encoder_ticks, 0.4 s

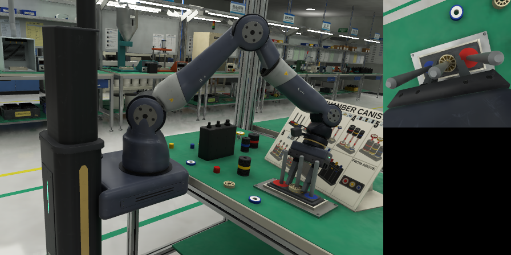R joints 40 53 72 -16 76 -33, 371 -336 42, -44 1 -90, 0 100 1, 42. Torso joints 464. Base. Camera -428 -757 413, 64 73 -25, 76 -64 7
2498,2651,2870,1861,2914,1678,42,464,0,0,2048

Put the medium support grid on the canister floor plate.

2498,2653,2869,1861,2914,1679,57,464,0,0,2048
